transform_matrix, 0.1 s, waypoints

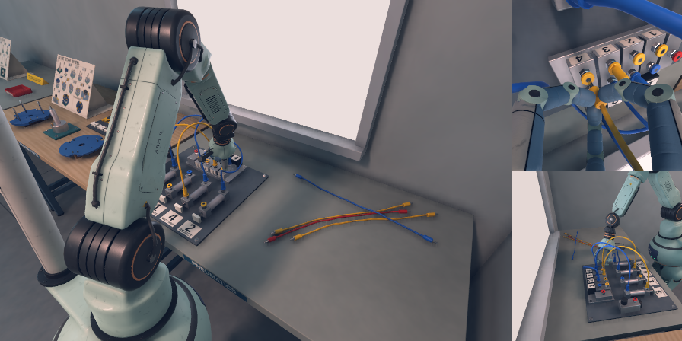R 504 227 96, 29 34 -89, 58 68 45, 8, tips 0 -10 130, 12 4 133, -12 4 134. Base. Camera -120 -369 693, 65 46 -60, 57 -82 -1
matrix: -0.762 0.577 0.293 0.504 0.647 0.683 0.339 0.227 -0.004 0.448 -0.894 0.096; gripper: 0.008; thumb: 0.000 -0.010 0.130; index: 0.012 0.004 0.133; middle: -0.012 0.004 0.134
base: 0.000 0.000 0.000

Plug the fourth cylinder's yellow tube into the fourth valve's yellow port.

matrix: -0.761 0.577 0.295 0.505 0.649 0.680 0.343 0.225 -0.003 0.452 -0.892 0.093; gripper: 0.000; thumb: 0.000 -0.009 0.129; index: 0.001 0.001 0.127; middle: -0.002 0.001 0.127
